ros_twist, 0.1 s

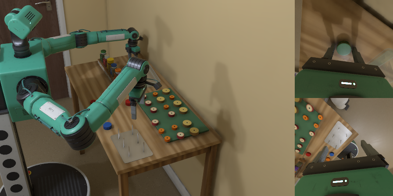R 502 -401 285, 0 0 -100, -56 -83 0, 110. L 747 541 17, -1 0 -100, 38 -93 0, 57. Base. Camera 151 -1577 1154, 26 79 -55, 95 -31 1

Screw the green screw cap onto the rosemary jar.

right_twist: {linear: {x: 0.000, y: 0.000, z: 0.000}, angular: {x: 0.00, y: 0.00, z: 0.00}}
right_gripper: {position: 0.110}
left_twist: {linear: {x: 0.000, y: 0.000, z: 0.000}, angular: {x: 0.00, y: 0.00, z: 0.00}}
left_gripper: {position: 0.032}
cmd_vel: {linear: {x: 0.000, y: 0.000}, angular: {z: 0.00}}
